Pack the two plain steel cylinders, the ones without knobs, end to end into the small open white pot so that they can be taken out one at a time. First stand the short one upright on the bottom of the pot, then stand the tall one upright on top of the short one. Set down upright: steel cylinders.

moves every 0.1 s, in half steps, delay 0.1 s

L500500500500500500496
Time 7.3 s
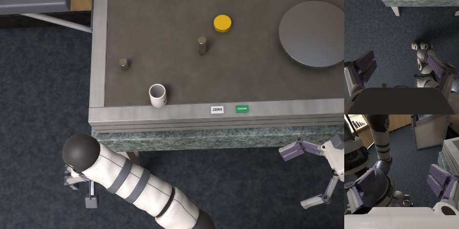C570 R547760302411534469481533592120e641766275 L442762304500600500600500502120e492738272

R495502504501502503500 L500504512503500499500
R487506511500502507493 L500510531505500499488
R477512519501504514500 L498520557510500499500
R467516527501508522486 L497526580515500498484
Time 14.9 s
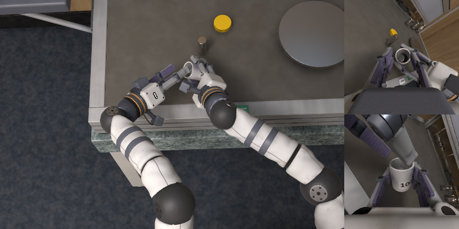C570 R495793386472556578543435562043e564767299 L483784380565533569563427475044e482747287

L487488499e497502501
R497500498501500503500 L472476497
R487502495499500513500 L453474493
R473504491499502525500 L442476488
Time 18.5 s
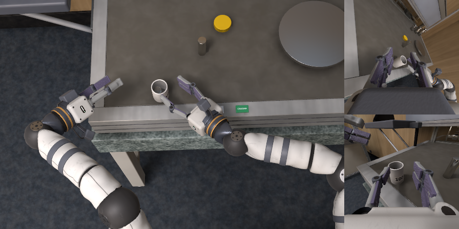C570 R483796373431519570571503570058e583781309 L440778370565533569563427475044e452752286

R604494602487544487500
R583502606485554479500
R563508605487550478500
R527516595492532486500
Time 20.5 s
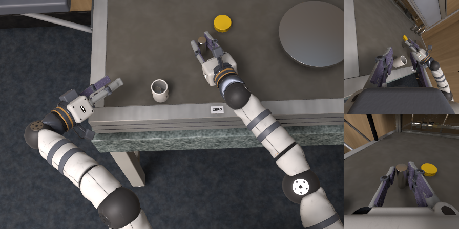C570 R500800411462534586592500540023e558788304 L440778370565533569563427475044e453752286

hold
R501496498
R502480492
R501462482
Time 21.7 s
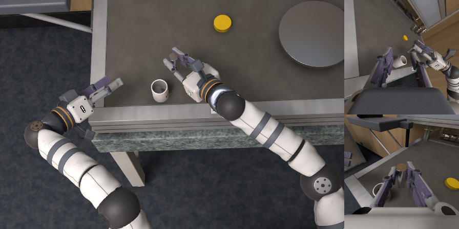C570 R479780387437534570574500567022e566774303 L440778370565533569563427475044e453752286

R450500444499476502500
R464504460500482500500
R481502477
R492502490
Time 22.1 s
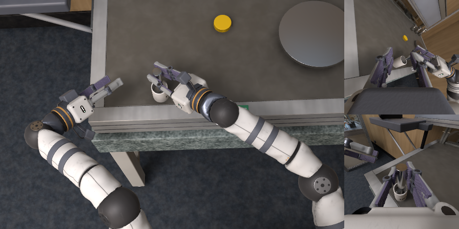C570 R469780377428534560564500577022e565774303 L440778370565533569563427475044e453752286

hold
hold
R499514502
R499528502
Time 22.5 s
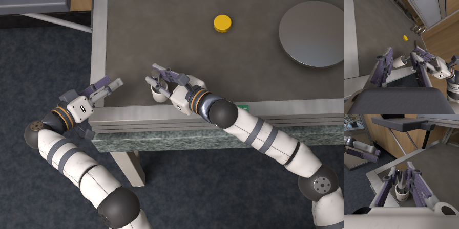C570 R469780376427534560563500577022e565775303 L440778370565533569563427475044e453752286

R499538502
R497534501
R497530498
R497522498
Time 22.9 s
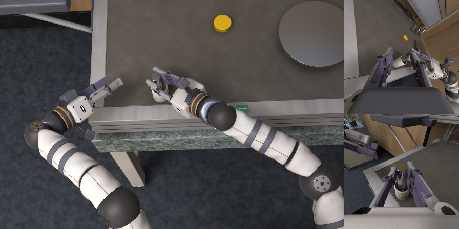C570 R469787377427534560563500577022e566777304 L440778370565533569563427475044e453752286

R498512499
hold
hold
hold
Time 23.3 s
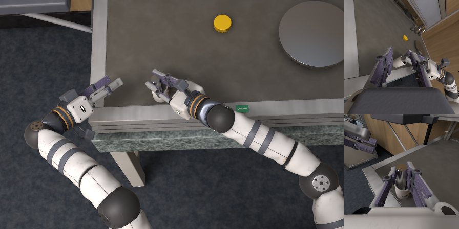C570 R468789377427534560563500577022e566778305 L440778370565533569563427475044e453752286

R500500500500500500535
hold
hold
hold
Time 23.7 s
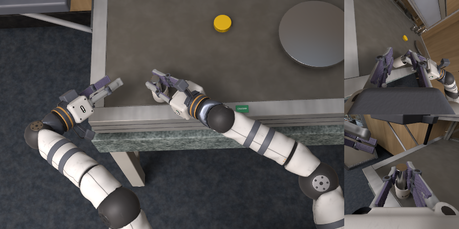C570 R468789377427534560563500577024e566778305 L440778370565533569563427475044e453752286

hold
hold
R506496494
R517486487
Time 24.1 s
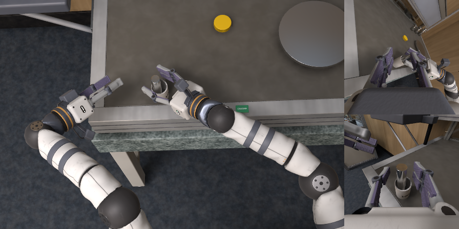C570 R468789377427534560563500577058e566778305 L440778370565533569563427475044e453752286

R529470478
R536456470
R540448468
R536448470
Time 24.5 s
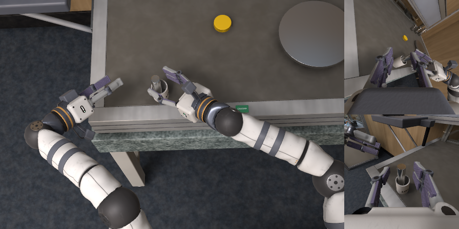C570 R474783372427533560564500577058e573772305 L440778370565533569563427475044e453752286

R532452475
R521464480
R513476487
R506490494
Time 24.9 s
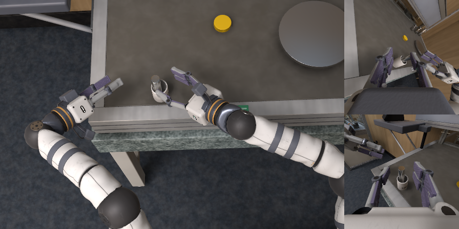C570 R479775368427533560564500577058e580766303 L440778370565533569563427475044e452752286

hold
hold
hold
R500500500
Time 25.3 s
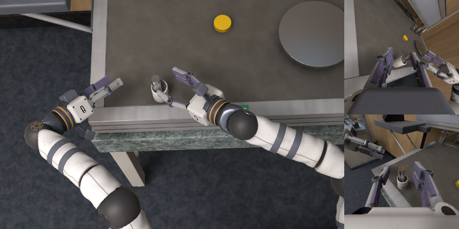C570 R480774367427534560563500577058e581765303 L440778370565533569563427475044e453752286

hold
hold
hold
hold
